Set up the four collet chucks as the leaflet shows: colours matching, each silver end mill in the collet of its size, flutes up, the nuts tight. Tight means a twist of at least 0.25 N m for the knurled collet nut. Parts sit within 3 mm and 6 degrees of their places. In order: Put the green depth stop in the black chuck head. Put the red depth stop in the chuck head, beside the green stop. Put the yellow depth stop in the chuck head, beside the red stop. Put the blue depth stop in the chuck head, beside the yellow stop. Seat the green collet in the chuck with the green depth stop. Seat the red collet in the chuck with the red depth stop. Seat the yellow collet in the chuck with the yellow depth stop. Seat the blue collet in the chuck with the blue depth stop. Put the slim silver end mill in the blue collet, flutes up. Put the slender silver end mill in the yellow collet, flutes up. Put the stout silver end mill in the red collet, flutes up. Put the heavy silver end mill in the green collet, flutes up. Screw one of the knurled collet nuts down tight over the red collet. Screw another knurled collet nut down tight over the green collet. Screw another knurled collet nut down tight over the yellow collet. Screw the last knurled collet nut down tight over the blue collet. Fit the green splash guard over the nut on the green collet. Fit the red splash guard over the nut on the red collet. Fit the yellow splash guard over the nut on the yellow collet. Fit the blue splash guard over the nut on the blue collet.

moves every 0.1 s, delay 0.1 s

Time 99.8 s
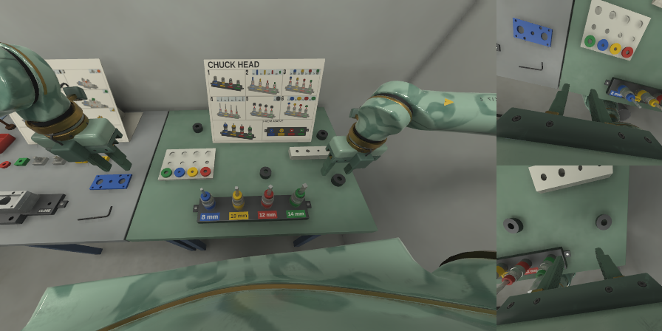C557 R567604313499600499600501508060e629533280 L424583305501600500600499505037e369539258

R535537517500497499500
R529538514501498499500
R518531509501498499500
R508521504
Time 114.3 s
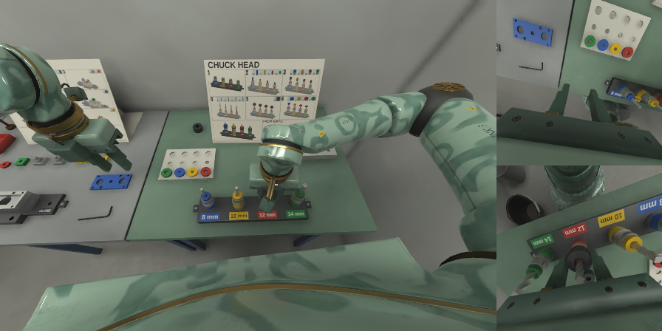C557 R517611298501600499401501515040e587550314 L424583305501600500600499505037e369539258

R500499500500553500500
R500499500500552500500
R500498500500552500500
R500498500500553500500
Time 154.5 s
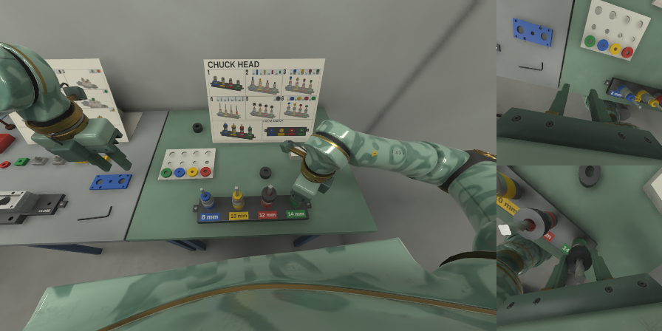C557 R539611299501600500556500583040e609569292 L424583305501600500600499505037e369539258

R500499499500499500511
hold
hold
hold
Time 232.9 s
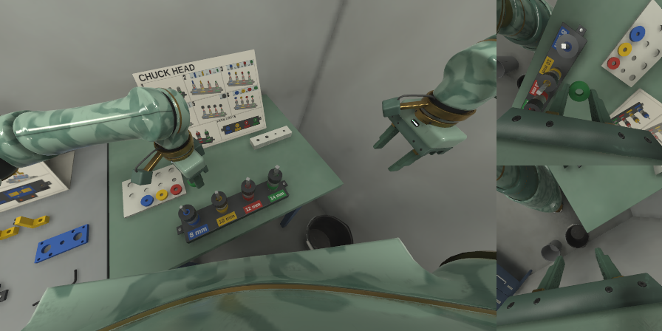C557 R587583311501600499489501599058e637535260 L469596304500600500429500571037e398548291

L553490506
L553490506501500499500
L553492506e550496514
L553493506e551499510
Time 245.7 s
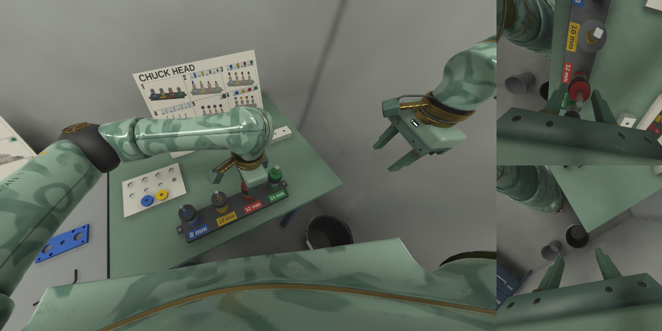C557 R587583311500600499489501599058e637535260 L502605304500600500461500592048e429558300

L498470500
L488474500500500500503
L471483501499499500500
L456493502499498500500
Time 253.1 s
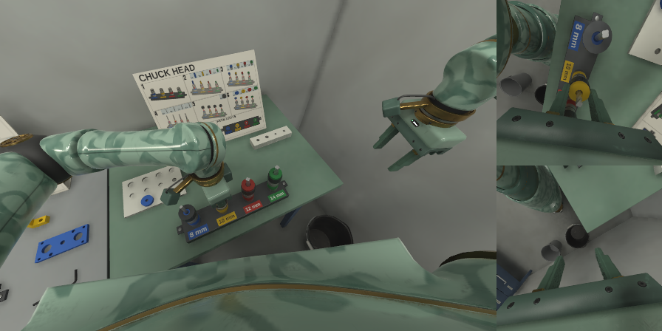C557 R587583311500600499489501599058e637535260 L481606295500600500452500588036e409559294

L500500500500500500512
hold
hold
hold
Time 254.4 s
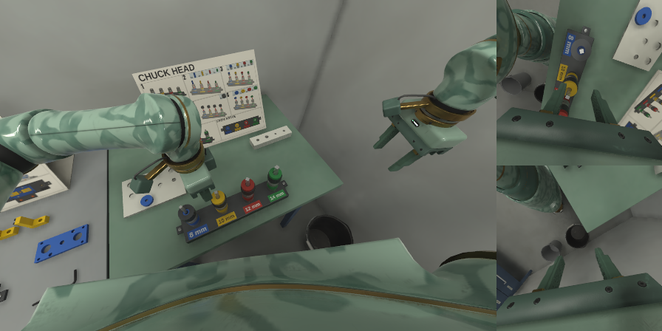C557 R587583311500600499489501599058e637535260 L471594296501600501451500587048e399550291

L448518506500497501500
L449520506500498501500
L450522506500498501500
L451523506500497501500
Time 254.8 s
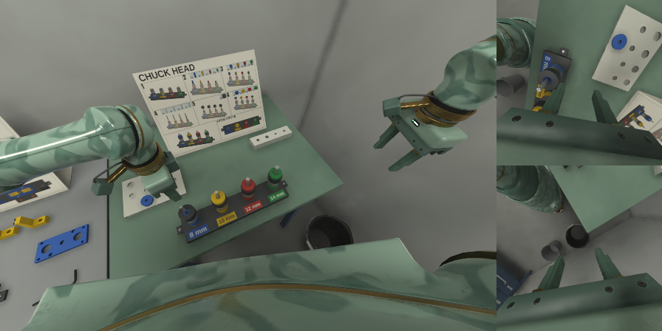C557 R587583311500600499489501599058e637535260 L449602299501600501447500585051e381556273

L452526506500497501500
L454528505500497500500
L458531504
L464532504501498501500
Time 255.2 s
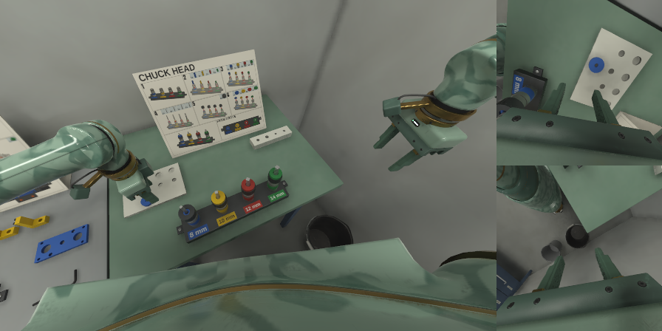C557 R587583311500600499489501599058e637535260 L429613302501600500444500583051e372558256

L477526503501498501500
L490519501
L498509500
hold
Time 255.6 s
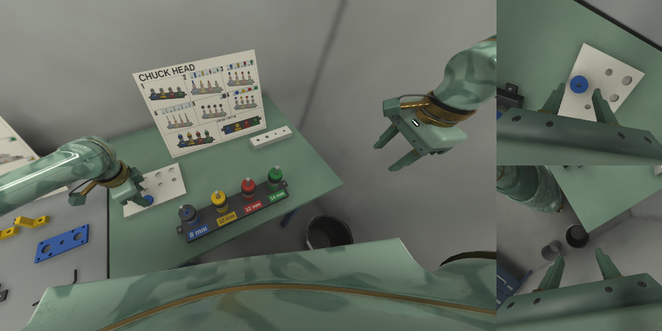C557 R587583311500600499489501599058e637535260 L418624303500600500442500581051e370560249

hold
L500506499
L500513499
L500513499
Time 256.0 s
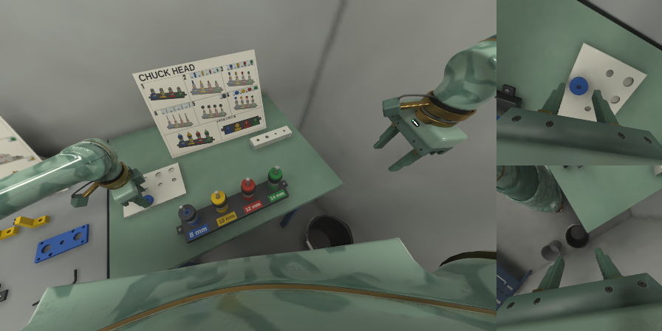C557 R587583311500600499489501599058e637535260 L418626303500600501442499581051e371561248

L500509499
L500505499
L500501500500500500480
L500500500
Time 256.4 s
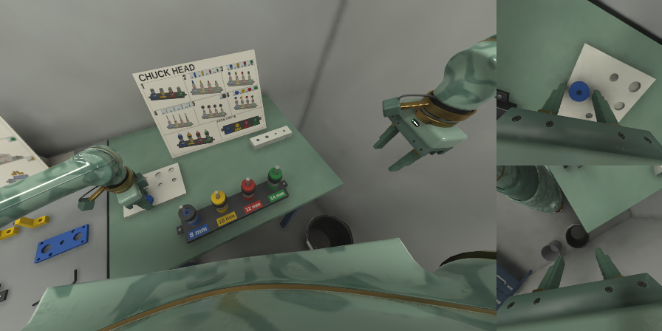C557 R587583311500600499489501599058e637535260 L418630303500600501442499581051e371562248

hold
hold
L500498499
L501488499500503500492
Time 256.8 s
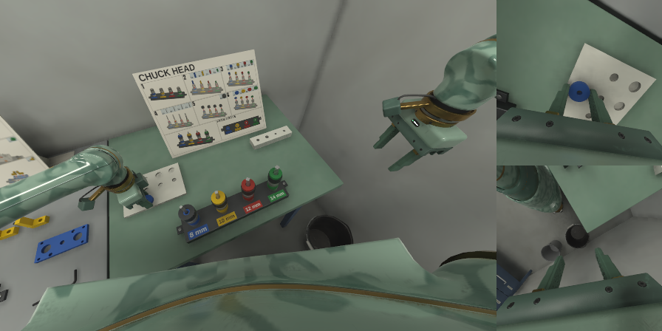C557 R587583311500600499489501599058e637535260 L418630303500600501442500581037e371562248

L503476499500508499500
L509465496499514499500
L516459494499518500500
L523458491500520500500
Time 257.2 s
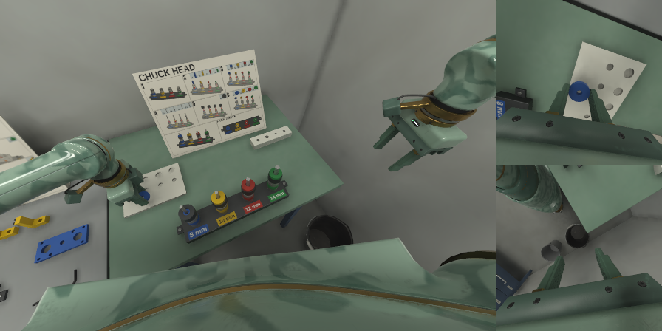C557 R587583311500600499489501599058e637535260 L421619302501600501455500589037e370559249

L529461488500520500500
L533465486499520500500
L536469485499521500500
L539473484499521500500
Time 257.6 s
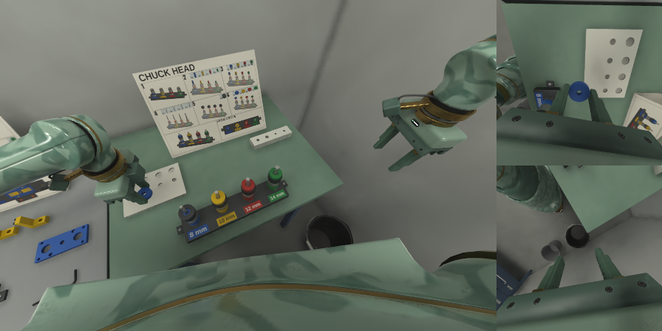C557 R587583311500600499489501599058e637535260 L433603297501600501483499599037e371555255

L540476483499521500500
L539480483499519500500
L536484484500517500500
L527491488500513499500
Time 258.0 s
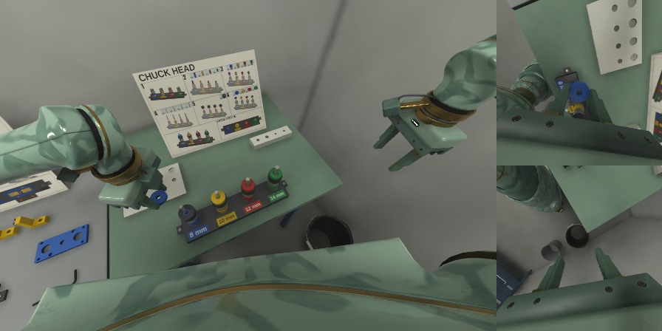C557 R587583311500600499489501599058e637535260 L449593289500600501513499599037e378552270

L517497493499508499500
L508499496
L502500499500501500500
hold
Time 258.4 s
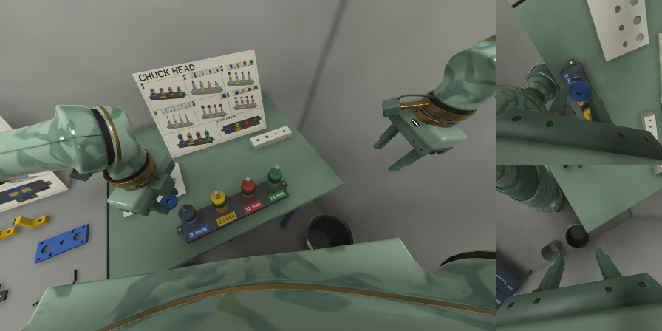C557 R587583311500600499489501599058e637535260 L455592287501600500523500597037e384551278

hold
L509501497
L517504495
L515507497
L507509498
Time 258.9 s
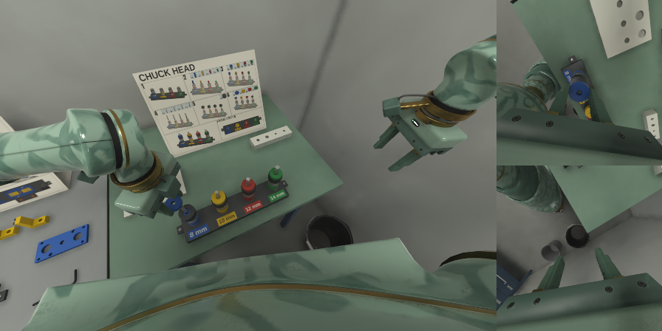C557 R587583311500600499489501599058e637535260 L459593286500600500523500597037e388552281

L502509498
L500510499
L500517500
L500522500
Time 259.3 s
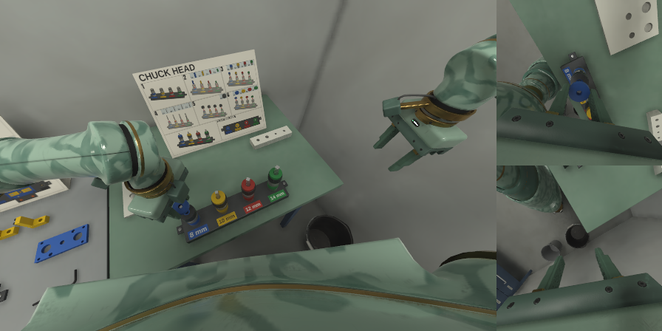C557 R587583311500600499489501599058e637535260 L461597285501600500523500597037e389555282

L500520500
L499513500
L500506499
L500502499
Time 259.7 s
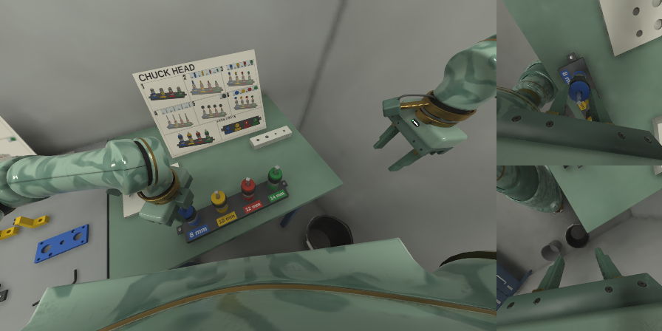C557 R587583311500600499489501599058e637535260 L461605285501600500523500597037e389562278

hold
hold
L500500500500500500511
hold
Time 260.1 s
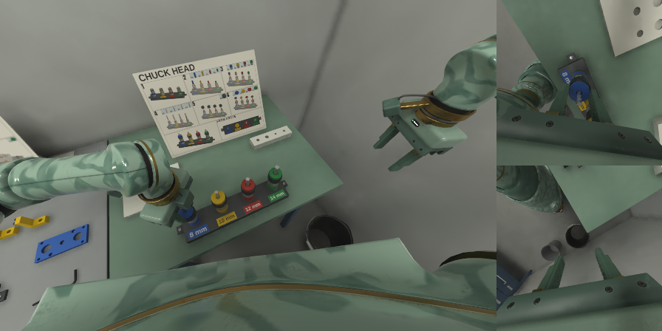C557 R587583311500600499489501599058e637535260 L461605285501600501523499597037e389563278

hold
L500500499
L500493499
L500481500
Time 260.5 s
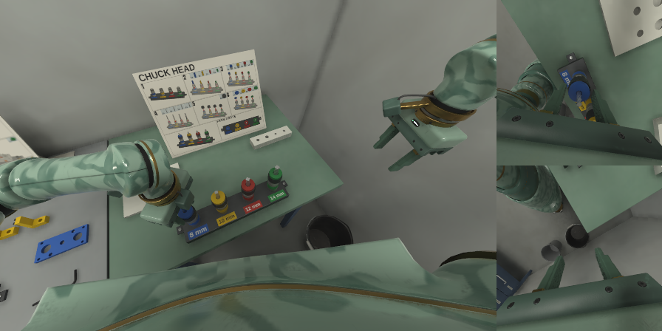C557 R587583311500600499489501599058e637535260 L461605285500600500523499597048e389563278

L499472501500499500500e499479509
L497470501499497500500
L485472502499493500500
L468476505500487500500
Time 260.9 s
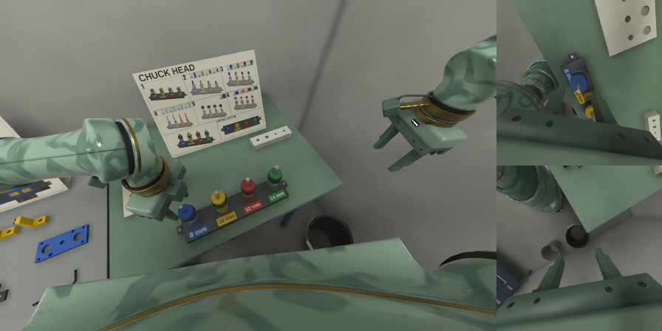C557 R587583311500600499489501599058e637535260 L459594286501600500520500598048e389554281

L455482507500483500500
L448487508500482500500
L445491509500481500500
L446494509500481501500
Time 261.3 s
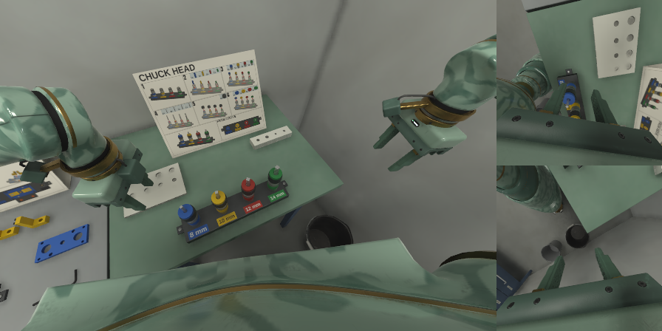C557 R587583311500600499489501599058e637535260 L440587289501600501495499600048e375545266

L446495509499482501500
L449497508499483501500
L456498507500485501500
L470499504500490501500
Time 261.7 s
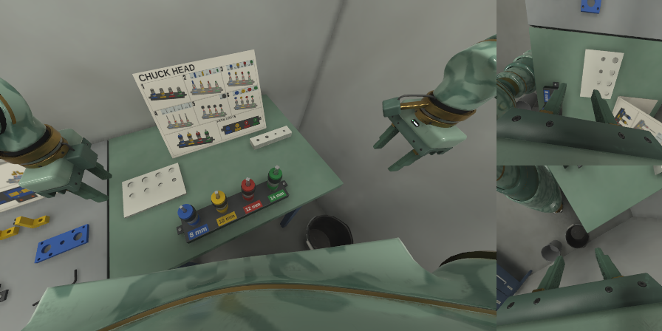C557 R587583311500600499489501599058e637535260 L418585293501600500469500595048e365541246

L483499503500494501500
hold
hold
hold
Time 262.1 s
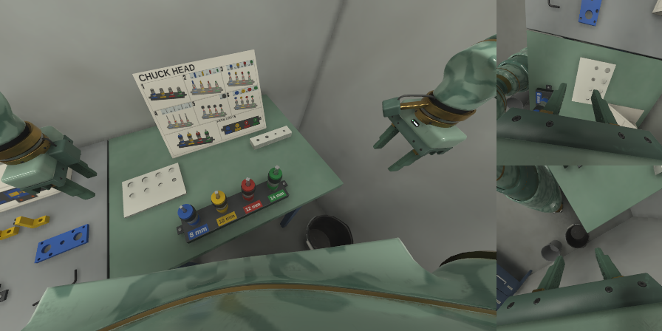C557 R587583311500600499489501599058e637535260 L412584294500600500461500592048e364539240

hold
hold
L500500500
hold
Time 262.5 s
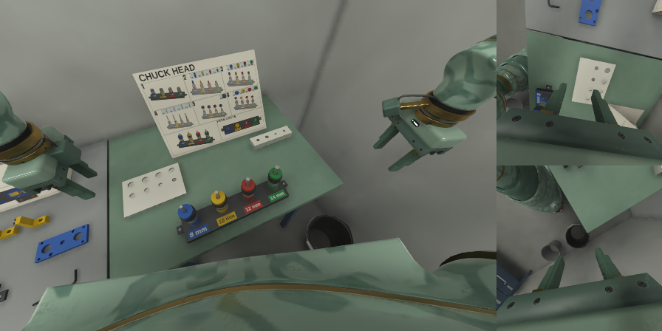C557 R587583311500600499489501599058e637535260 L412585294500600500462500592048e364539240

hold
hold
hold
hold
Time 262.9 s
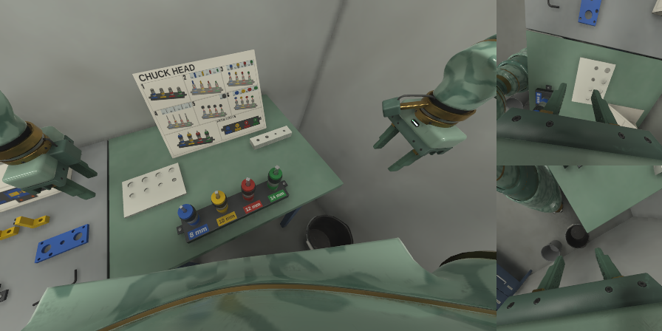C557 R587583311500600499489501599058e637535260 L412585294500600500462500592048e364539240

done
